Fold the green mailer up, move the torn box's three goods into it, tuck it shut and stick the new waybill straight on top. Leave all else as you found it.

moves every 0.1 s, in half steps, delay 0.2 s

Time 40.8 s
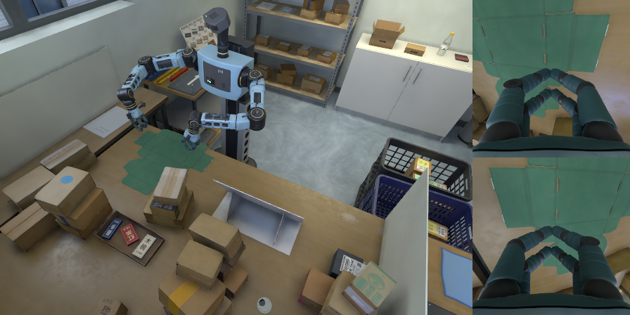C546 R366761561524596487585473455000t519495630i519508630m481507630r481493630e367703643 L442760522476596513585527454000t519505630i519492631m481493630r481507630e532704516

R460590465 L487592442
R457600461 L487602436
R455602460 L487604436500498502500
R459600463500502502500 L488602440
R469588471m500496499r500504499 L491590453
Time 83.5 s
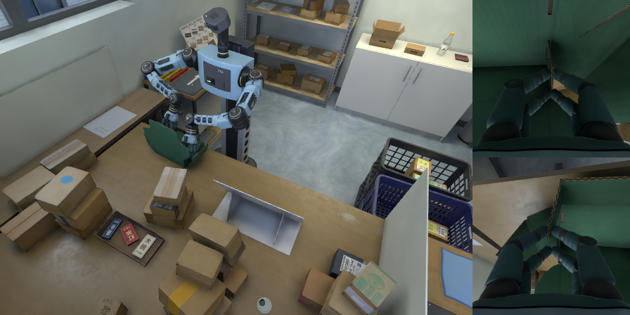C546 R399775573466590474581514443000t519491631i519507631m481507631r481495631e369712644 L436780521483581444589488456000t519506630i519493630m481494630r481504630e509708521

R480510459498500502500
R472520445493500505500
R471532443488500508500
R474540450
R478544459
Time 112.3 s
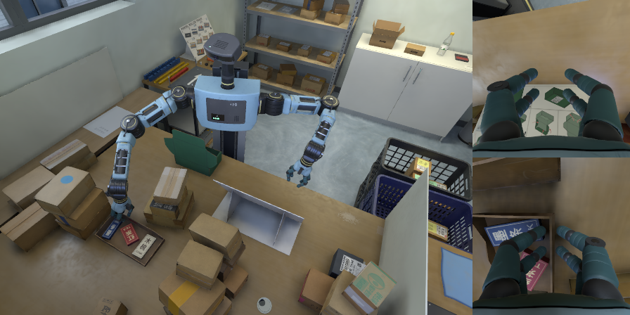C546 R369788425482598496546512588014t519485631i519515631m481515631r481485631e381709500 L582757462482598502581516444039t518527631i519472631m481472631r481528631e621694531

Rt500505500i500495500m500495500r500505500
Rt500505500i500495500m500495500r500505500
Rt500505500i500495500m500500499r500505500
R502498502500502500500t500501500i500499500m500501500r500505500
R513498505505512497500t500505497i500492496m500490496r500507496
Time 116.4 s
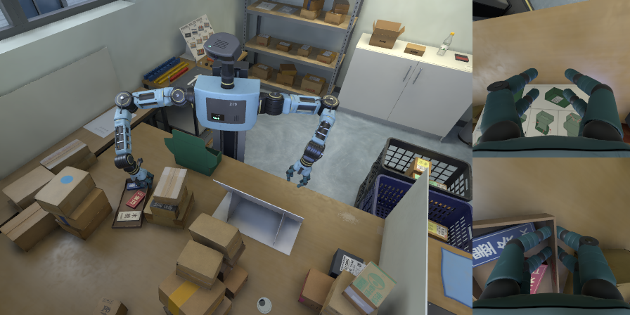C546 R390788477530595513595470497000t519494629i519508631m481509631r481495630e367697536 L582757462482598502581516444039t518527631i519472631m481472631r481528631e621694531

R488498616499486514500e508436561
R488496620500486512500
R484496625500484510500
R480496629500482508500
R475498630500478510500
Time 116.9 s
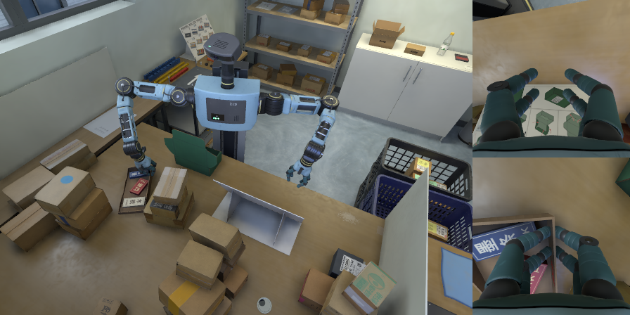C546 R387788500519597514598480506000t519494629i519507631m481508631r481495630e367684548 L582757462482598502581516444039t518527631i519472631m481472631r481528631e621694531

R473498629500476510500
R470498628500474510500
R466496628498472510500e532440533
R462496625498472510500e531446529
R460496626498472510500e530452524
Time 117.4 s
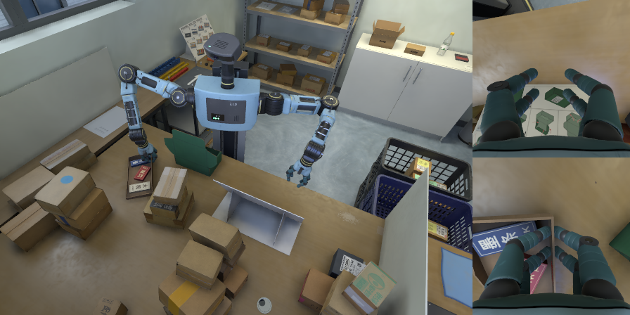C546 R382788525509598516597488520000t519494630i519507630m481508631r481494630e372669557 L582757462482598502581516444039t518527631i519472631m481472631r481528631e621694531

R458498624498472510500e527458518
R455498619498472510500e523466515
R458498606498474510500
R463496592498478508500
R467496579498480508500
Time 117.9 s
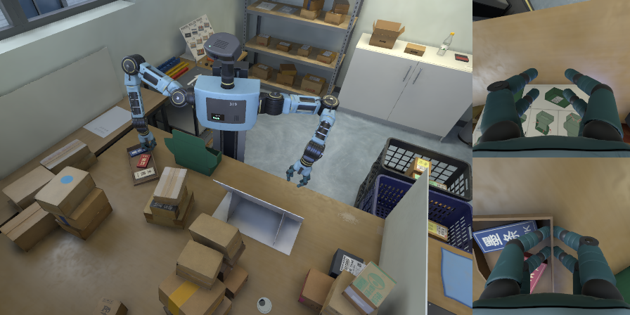C546 R374788550500599514592495539000t519494630i519507630m481507630r481494630e378660562 L582757462482598502581516444039t518527631i519472631m481472631r481528631e621694531

R471496570499482506500t500508497i500483491m500483491r500513494
R480498547t500503499i500494497m500494497r500505498
Rt500499500i500501500m500501500r500499500
Rt500497500i500503500m500503500r500497500
Rt500495500i500505500m500505500r500495500
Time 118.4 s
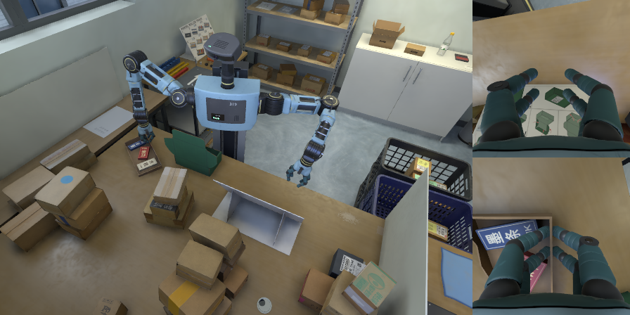C546 R367788566493599512586500551000t519493630i519507630m481507630r481493630e380658564 L582757462482598502581515444039t518527631i519472631m481472631r481528631e621694531

Rt500491500i500509500m500509500r500490500
Rr500492500
hold
Rm500502500
hold
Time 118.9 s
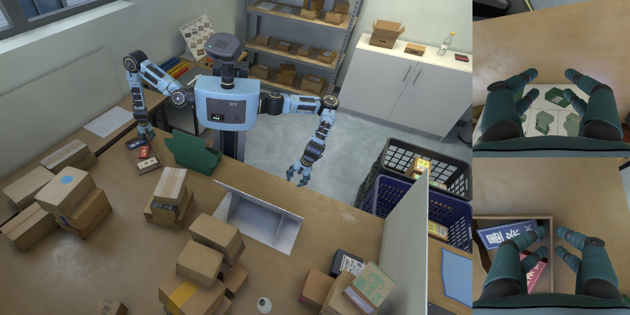C546 R366788567493599512585500552016t519484631i519516631m481516631r481485631e380658564 L582757462482598502581515444039t518527631i519472631m481472631r481528631e621694531

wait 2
R500496502
R500474500
R499448496498502500500t500493500i500507500m500507500r500493500
R498434481496510499500t500481500i500519500m500519500r500481500
R496436460494518499500t500476500i500524500m500524500r500476500
R496446438490528498500t500482500r500481500
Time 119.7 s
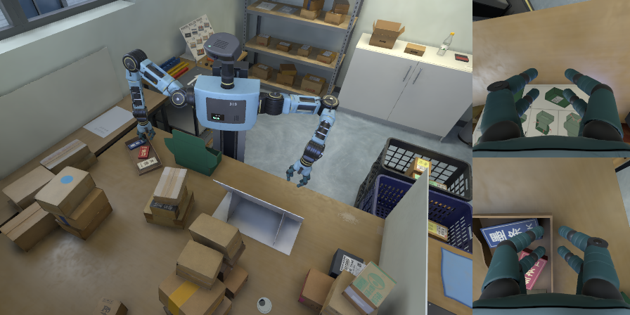C546 R366784567493599512585500552022t519481631i519519631m481519631r481481631e381654560 L582757462482598501581515444039t518527631i519472631m481472631r481528631e621694531

R498456422489534496500
R499460416487538495500
R501460416487540493500
R502462423487538493500
R504466431487534491500e537476461
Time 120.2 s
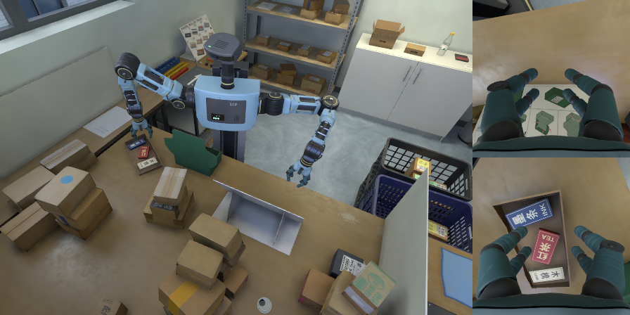C546 R365773555495600508593502536069t519457631i519542631m481542631r481458631e383647528 L582757462482598502581515444039t518527631i519472631m481472631r481528631e621694531

R501470443489528494500e529458537
R497480463493520496500e517460559
hold
hold
hold
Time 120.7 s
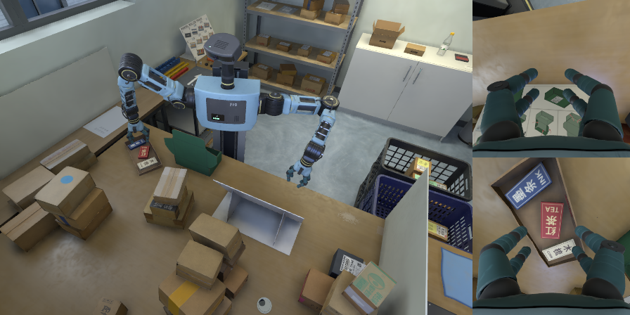C546 R366766541501600501599499514070t519457631i519543631m481543631r481457631e390642522 L582758462482598502581516444039t518527631i519472631m481472631r481528631e621694531

hold
hold
R500500502500500502500
R495500497499498504500
R480502486496496509500
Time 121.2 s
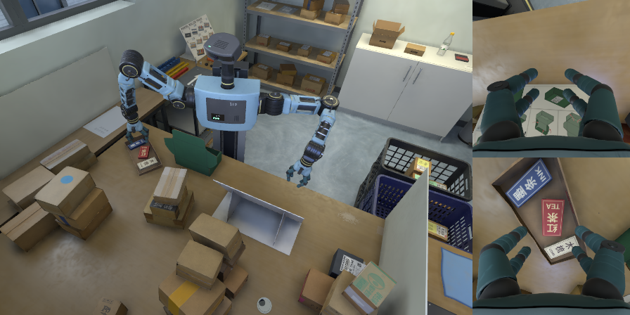C546 R365766540500600500599500512070t519457631i519543631m481543631r481457631e390641524 L582757462482598502581516444039t518527631i519472631m481472631r481528631e621694531

R461506470492494519500
R442506453488494528500
R427504440488494536500
R416496430490496541500
R414488421492500541500e481520602
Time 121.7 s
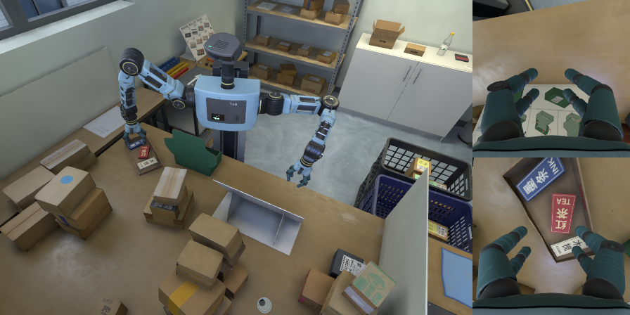C546 R360767536492600497599508514070t519457631i519543631m481543631r481457631e389640530 L582757462482598502581516444039t518527631i519472631m481472631r481528631e621694531

R421478418496504538500e478534616
R439472420502506529500e474550625
R460464424507508516500e475564623
R484456427510506502500e473578611
R511450429513500488500e474586595
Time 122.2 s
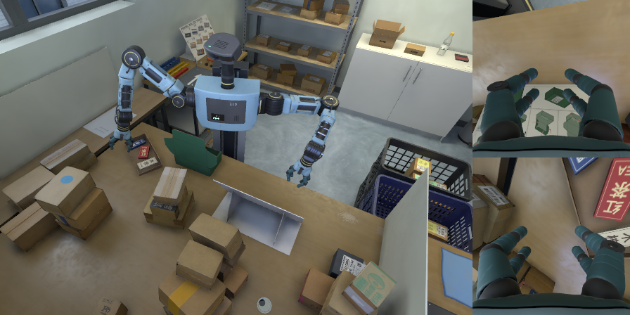C546 R343764521466594493593535514070t519457631i519543631m481543631r481457631e385644549 L582757462482598502581516444039t518527631i519472631m481472631r481528631e621694531

R536442432513492476500e476590577
R554436436511484466500e476590556
R565430442510478461500e477588542
R569428453506472460500e480578527
R565430462504470462500e483566515
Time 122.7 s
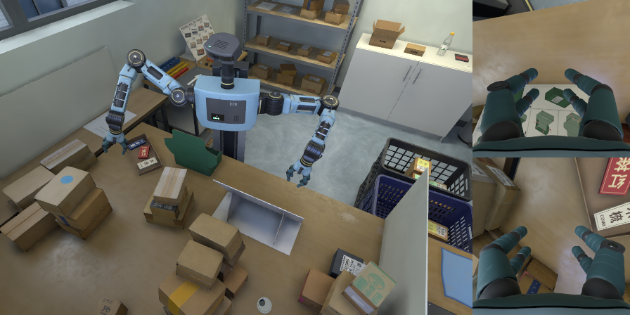C546 R345755507473596500595527517070t519457631i519543631m481543631r481457631e380661568 L582757462482598502581516444039t518527631i519472631m481472631r481528631e621694531

R557438473503470468500e486554509
R542452482501476476500e489540504
R526468491501484486500e494524501
R513484497500492492500
hold
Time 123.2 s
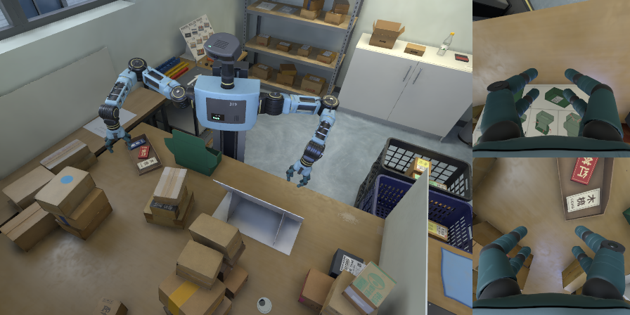C546 R357742499496600500593503536070t519457631i519543631m481543631r481457631e377674572 L582757462482598502581516444039t518527631i519472631m481472631r481528631e621694531

R502498500
hold
hold
B499500499
B492498496
B482496489
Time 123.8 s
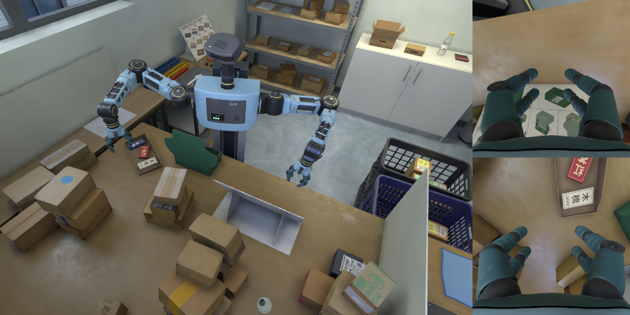C546 R359740498500600500592500539070t519457631i519543631m481543631r481457631e377675572 L582757462482598502581515444039t518527631i519472631m481472631r481528631e621694531

B470494482
B460493476
B451491472
B444490467
B439489464
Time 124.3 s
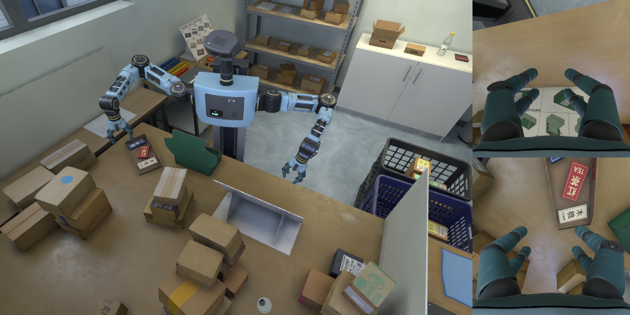C546 R355740517500600500594500534070t519457631i519543631m481543631r481457631e377675591 L576758469482598503578516440039t518527631i519472631m481472631r481528631e619694537

B436489462
B436489462
B438489463
B441489466
B447490469
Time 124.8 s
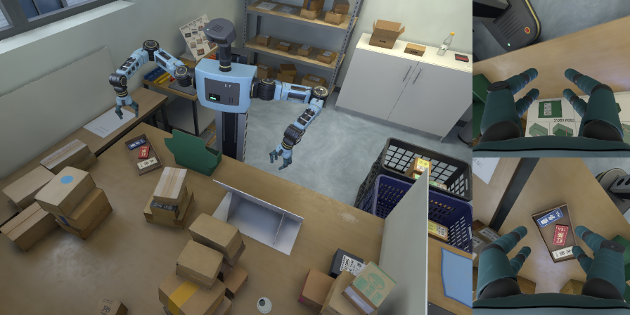C546 R350740570500600500598500521070t519457631i519543631m481543631r481457631e381675639 L562757493483598505569515430039t518527631i519472631m481472631r481528631e614694554

B455492473
B464494479
B475495485
B486497492
hold
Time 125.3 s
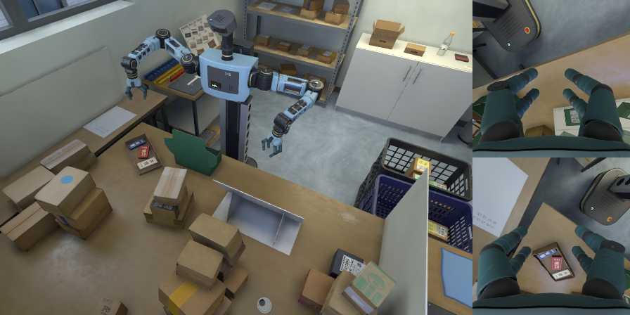C546 R351740615500600499599500510070t519457631i519543631m481543631r481457631e390675679 L554757514484598506561515422039t518527631i519472631m481472631r481528631e612694568

R499500494
hold
hold
hold
R508518453t500501500i500498500m500498500r500502500
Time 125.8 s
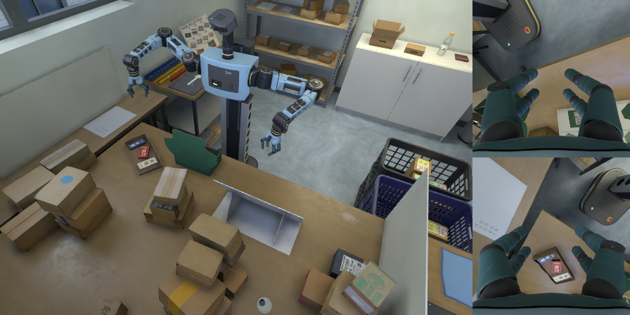C546 R352740619500600500600500509070t519457631i519543631m481543631r481457631e391675684 L553758516484598507560516422039t518527631i519472631m481472631r481528631e611694570

R515536397t500505500i500493500m500493500r500507500
R522552353t500501500i500498500m500498500r500502500
R524558335t500501500
R526560332t500499500m500502500r500498500
R528560332
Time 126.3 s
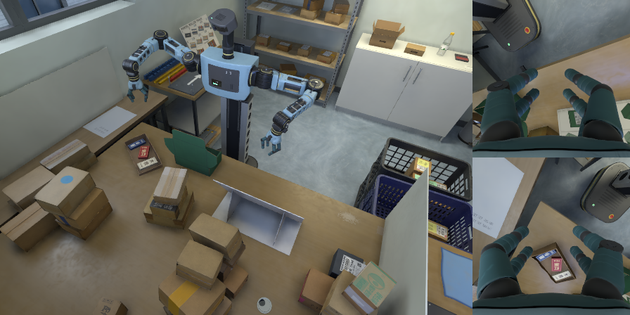C546 R353744607500600500600500509064t519460631i519539631m481539631r481461631e383678676 L553757517484598507560515422039t518527631i519472631m481472631r481528631e611694570

R528560332
R528560332
R528558332e484582341
R528558332e501572337
R528558332e518562332
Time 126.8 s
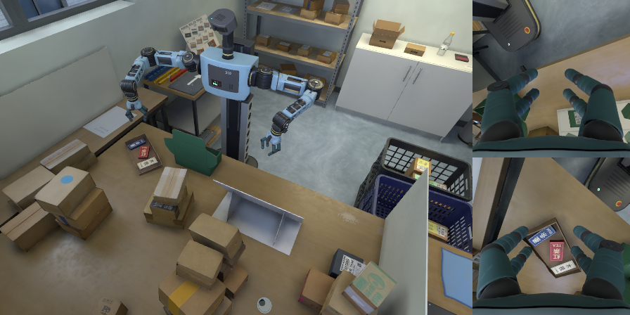C546 R358756574501600501600499509066t519459631i519540631m481541631r481459631e369695649 L553757516484598507560515422039t518527631i519472631m481472631r481528631e611694570

R527554340e533550339
R520538384
hold
R505506476
hold
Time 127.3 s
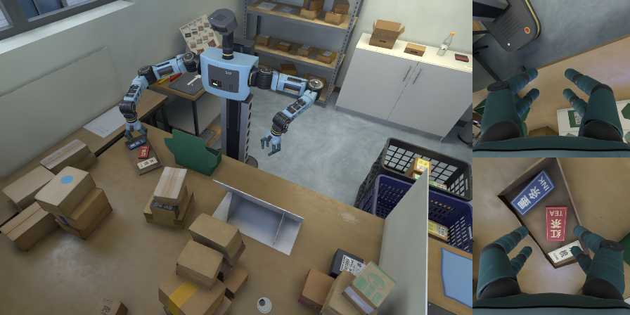C546 R362767542501600501600499509066t519459631i519540631m481541631r481459631e372707617 L553757516484598507560515422039t518527631i519472631m481472631r481528631e611694570

hold
hold
hold
hold
R502538500
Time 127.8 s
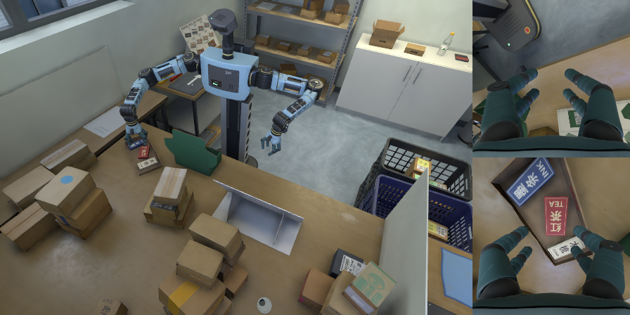C546 R363768539500600500600500509066t519459631i519540631m481541631r481459631e373708614 L553757516484598507560516422039t518527631i519472631m481472631r481528631e611694570

R504574501
R506600499
R504602499
R504584501
R502560502
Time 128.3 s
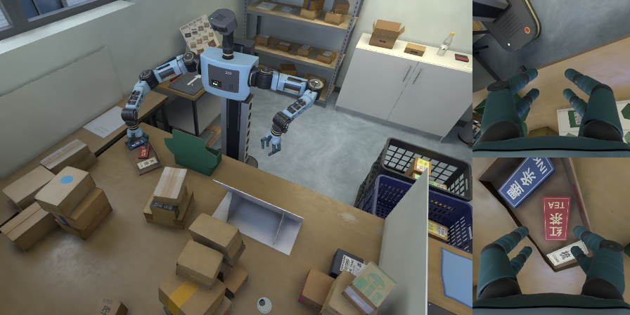C546 R363777538500600500600500509066t519459631i519540631m481541631r481459631e375711613 L553757516484598507560516422039t518527631i519472631m481472631r481528631e611694570

R495538503
R491522502
R491518502
R496518501
R496518501
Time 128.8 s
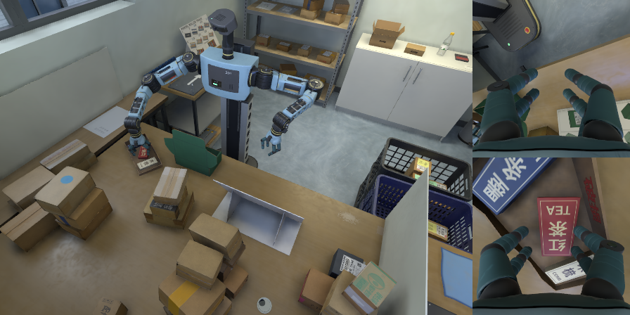C546 R363789538500600500600500509066t519459631i519541631m481541631r481459631e377716611 L553757516484598507560516422039t518527631i519472631m481472631r481528631e611694570

Rt500505500r500505500
R496510501m500499500
Rt500505500r500505500
Rt500505500r500505500
Rt500505500r500505500
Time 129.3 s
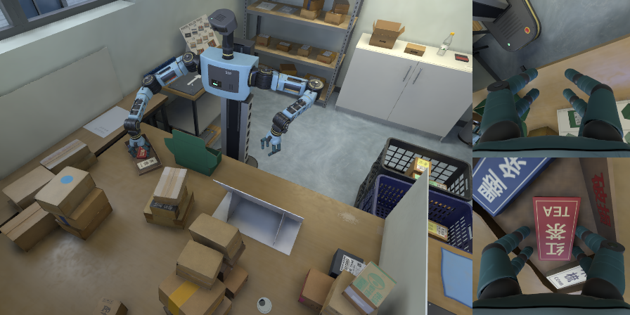C546 R362792538500600500600500509063t519462631i519542631m481542631r481462631e378717610 L553758516484598507560516422039t518527631i519472631m481472631r481528631e611694570

Rt500505500r500505500
Rt500505500r500505500
Rt500505500r500505500
R502498502t500505500r500505500
Rt500499500r500505500
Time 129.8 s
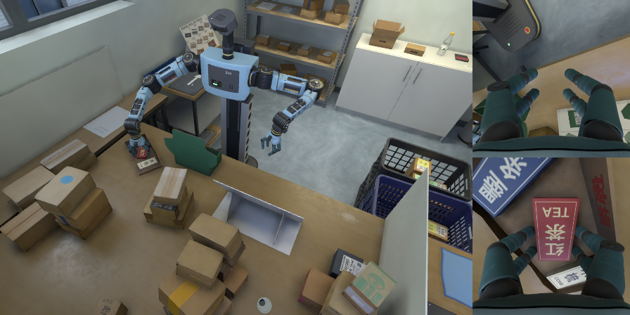C546 R362792538500600500600500509056t519469631i519541631m481541631r481469631e378717610 L553757516484598507560516422039t518527631i519472631m481472631r481528631e611694570

Rt500501500i500496501m500496501r500502500
Rt500506499i500487500m500488500r500508498
Rt500511497i500481498m500481498r500516495
Rt500512496i500480497m500480497r500519494
Rt500512497
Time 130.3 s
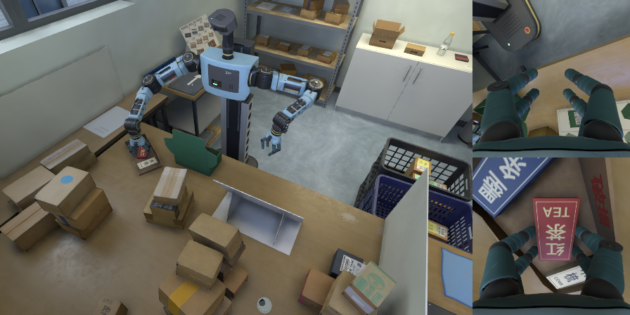C546 R363792538500600500600500509052t519472631i519540631m481540631r481472631e378717611 L553757516484598507560516422039t518527631i519472631m481472631r481528631e611694570

hold
Rt500510498
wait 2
R500474502
R500448502
R502418502500502500500
R509404506
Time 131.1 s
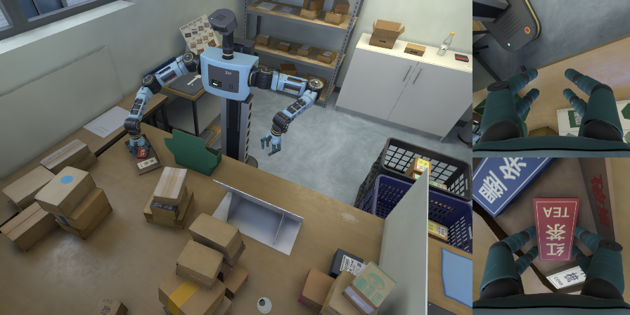C546 R363792538500600500600500509049t519474630i519539631m481539631r481473630e377717611 L553757516484598507560516422039t518527631i519472631m481472631r481528631e611694570

R535408517500506500500
R565422534500510500500e477470542
R594440548500514500500
R615454556500518498500
R627466557502520498500
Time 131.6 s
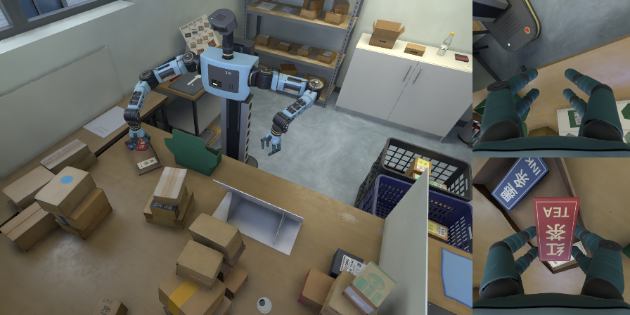C546 R367775540499600499600501506049t519474630i519539631m481539631r481473630e373711616 L553757516484598507560516422039t518527631i519472631m481472631r481528631e611694570

R634472552502522498500
R639478539502524498500
R644482525501526496500
R644488505501526496500
R644492487500526498500
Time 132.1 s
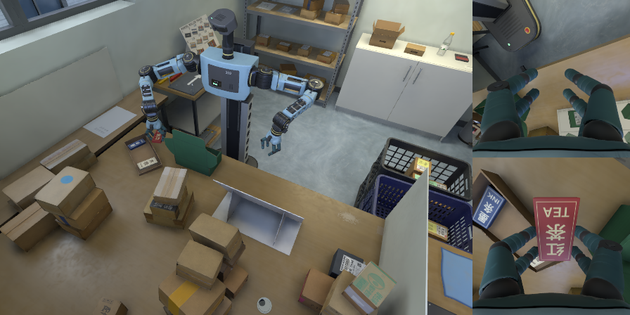C546 R391768549499600499600501492049t519474630i519539631m481539631r481473630e371709623 L553757516484598507560516422039t518527631i519472631m481472631r481528631e611694570

R640498465500528498500e542532406
R633504448500528498500e555530393
R626508432500526498500
R620510421500524498500
R616510414498522500500
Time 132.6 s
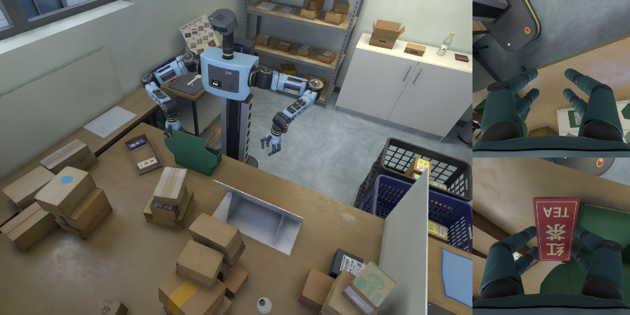C546 R419767545499600500596501474049t519474630i519539631m481539631r481473630e377715609 L553757516484598507560515422039t518527631i519472631m481472631r481528631e611694570

R609512416498520500500
R578508438498516500500
R544504466
hold
hold
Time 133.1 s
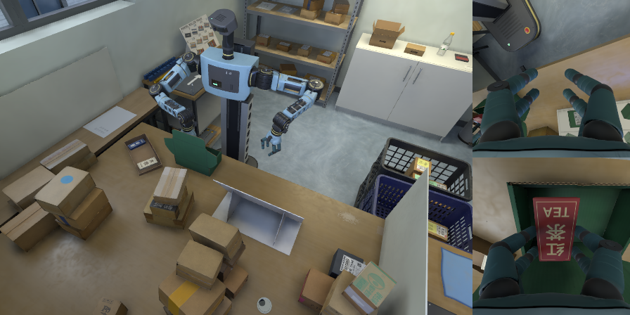C546 R441769529499600501591501459049t519474630i519539631m481539631r481473630e394719589 L553758516484598507560516422039t518527631i519472631m481472631r481528631e611694570

hold
hold
hold
hold
Rr500517496
